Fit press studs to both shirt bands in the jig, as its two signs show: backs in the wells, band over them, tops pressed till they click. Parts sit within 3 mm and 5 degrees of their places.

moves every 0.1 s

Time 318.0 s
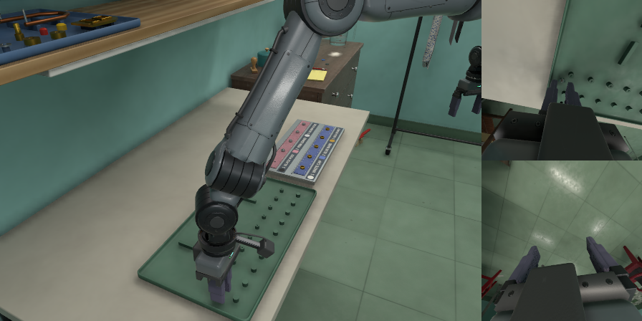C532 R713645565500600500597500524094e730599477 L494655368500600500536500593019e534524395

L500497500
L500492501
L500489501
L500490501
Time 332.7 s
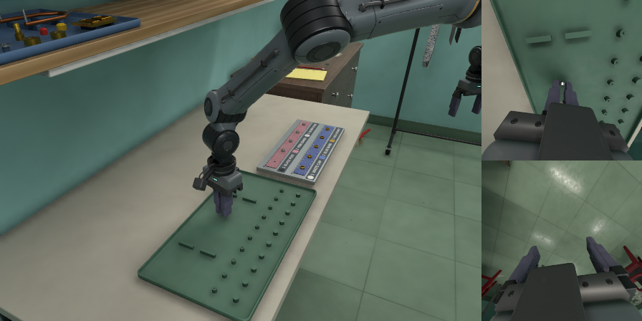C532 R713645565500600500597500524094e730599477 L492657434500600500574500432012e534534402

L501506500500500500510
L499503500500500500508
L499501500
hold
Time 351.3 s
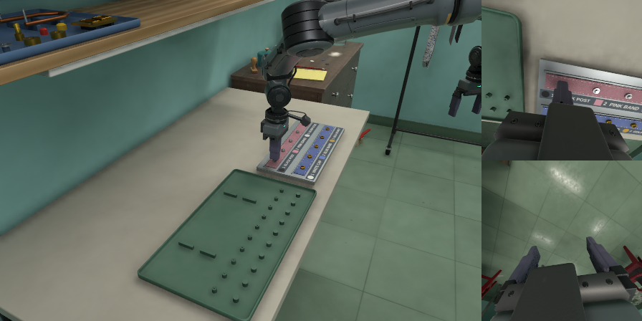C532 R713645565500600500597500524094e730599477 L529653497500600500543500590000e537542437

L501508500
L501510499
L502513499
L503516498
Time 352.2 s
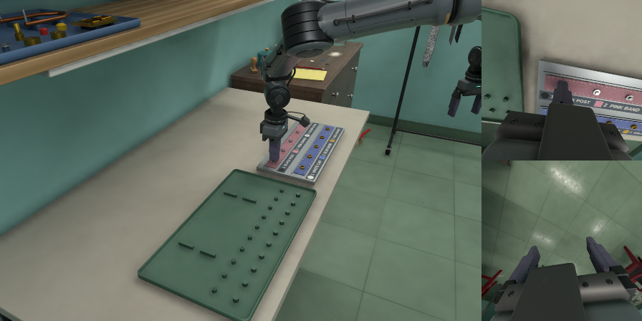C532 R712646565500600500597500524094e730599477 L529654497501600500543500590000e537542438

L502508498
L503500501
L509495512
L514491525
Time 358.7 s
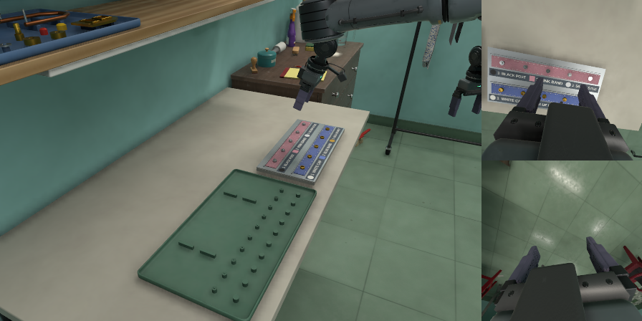C532 R713645565500600500597500524094e730599477 L554625539474596513544500590070e549542464

hold
hold
hold
hold
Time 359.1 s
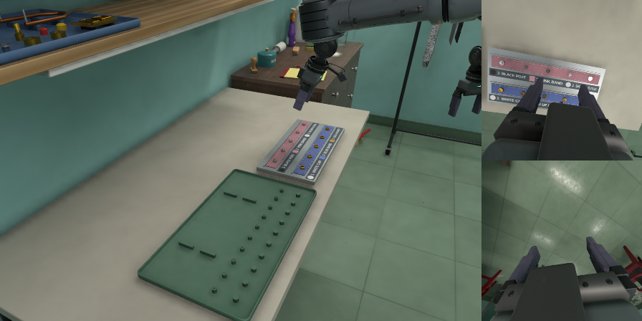C532 R713645565500600500597500524094e730599477 L554625539474596513544500590070e549542464

done
